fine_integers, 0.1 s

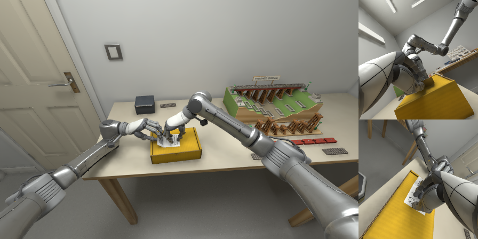R 613 8 937, 1 2 -100, -11 99 2, 16, tips 16 34 135, 25 65 135, 6 68 136, -11 65 131. L 614 87 954, -11 -82 -57, -5 57 -82, 16, tips 16 -34 134, 25 -66 135, 7 -66 135, -11 -67 131. Base. Camera 139 -1 1480, 75 -2 -66, -2 -100 0
61326,805,93675,-1753,31301,340,1606,1573,3394,13513,2503,6488,13526,617,6751,13637,-1097,6492,13120,61419,8731,95364,-157,-26795,13954,1578,1592,-3438,13380,2499,-6630,13533,672,-6643,13518,-1138,-6716,13137,0,0,0

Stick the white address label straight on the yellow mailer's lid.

61361,619,92811,-1763,31402,356,1575,1553,3272,13614,2503,6465,13519,619,6545,13538,-1100,6485,13122,61478,8795,95317,-150,-26792,13931,1640,1601,-3377,13456,2496,-6591,13557,671,-6687,13517,-1133,-6634,13161,-6,-6,-1
